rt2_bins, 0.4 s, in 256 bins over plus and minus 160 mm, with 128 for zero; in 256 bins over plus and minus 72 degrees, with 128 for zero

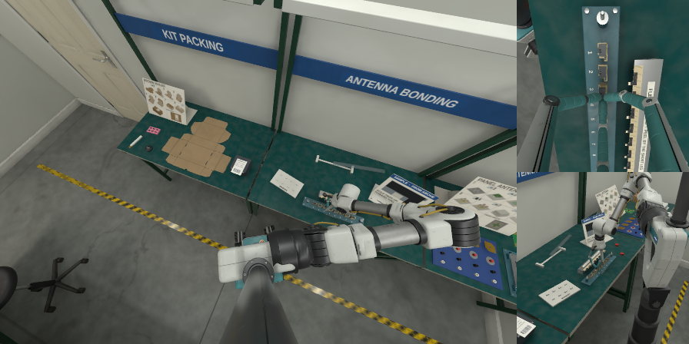R 218 -499 53, 0 0 -100, 49 -87 0, 3, tips 0 -9 199, 7 4 199, -6 3 198. Base. Camera 35 -21 1160, 41 -6 -91, -16 -99 -1

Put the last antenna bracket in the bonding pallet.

0 129 127 126 128 128 129 254 128 128 128 128 128 128 128 128 128 128 128 128
